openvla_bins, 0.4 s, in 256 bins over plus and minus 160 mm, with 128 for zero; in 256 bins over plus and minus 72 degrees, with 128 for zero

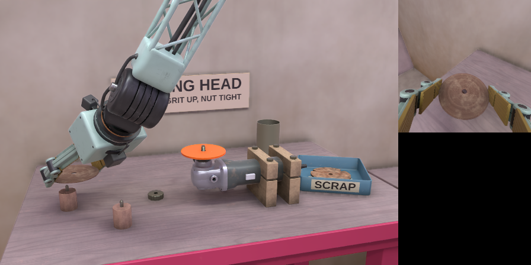R -293 90 949, -55 44 71, 71 -19 68, 112. Camera 437, -1 -96 -27

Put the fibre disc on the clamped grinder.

191 102 126 128 131 129 160
